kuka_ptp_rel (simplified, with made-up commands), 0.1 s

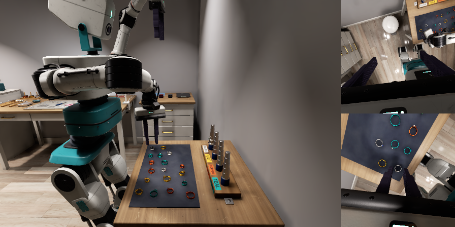R joints 98 22 -106 120 90 -75 163, 327 -51 40, 0 0 -100, -92 -40 0, 31. L joints 168 20 -130 70 155 -115 38, 340 180 514, 0 0 -100, 0 -100 0, 128. Torso joints 360. Base. Camera 511 -769 420, -12 94 -31, 99 12 -2

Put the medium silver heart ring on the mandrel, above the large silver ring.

R: PTP_REL {A1 -0.46, A2 -0.06, A3 -0.36, A4 -0.18, A5 -0.59, A6 0.27, A7 -0.01}
